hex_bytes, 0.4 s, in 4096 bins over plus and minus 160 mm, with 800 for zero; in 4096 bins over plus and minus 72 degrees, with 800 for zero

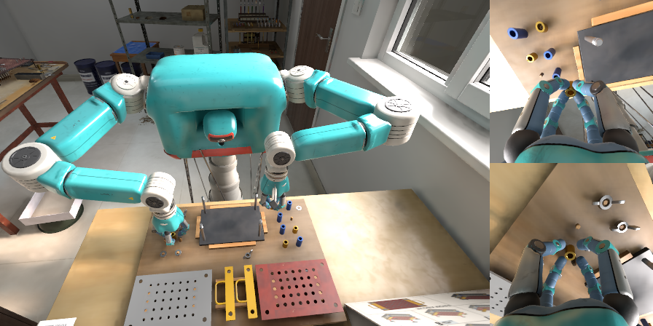R -217 636 374, -6 100 4, 99 5 12, 28, tips 0 -21 123, 20 0 123, 0 20 123, -20 0 123. L 87 566 437, 0 100 -1, -80 0 -60, 10, tips 0 12 124, 13 0 123, 0 -12 123, -11 0 123. Base. Camera 671, 0 67 74, 100 -1 0

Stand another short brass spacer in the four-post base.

800800800800800800C6B800800800800800800800800800800800800916ACA670800800800FFF8008008007F38007FB8008137F780E8007F5800800800
